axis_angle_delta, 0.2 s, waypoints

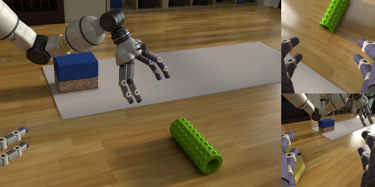R 448 -118 253, 15 99 -7, 99 -16 -3, 202, tips 29 -117 235, 29 116 235, -29 116 235, -29 -116 235. L 966 346 225, 53 -17 -83, -59 -78 -22, 179, tips 29 102 235, 29 -102 235, -29 -102 235, -29 103 235. Camera 954 -978 924, -2 87 -49, 100 5 5

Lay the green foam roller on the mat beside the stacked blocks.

right position: 0.0 0.0 0.0; rotation: 0.07 -0.18 -0.98 0.1; ring: 0.0 0.0 0.0
left position: 7.3 -6.7 -1.0; rotation: 0.12 -0.07 -0.99 11.0; gripper: 18.0; thumb: 0.0 0.1 0.0; index: 0.0 0.0 0.0; middle: 0.0 -0.1 0.0; ring: 0.0 0.1 0.0
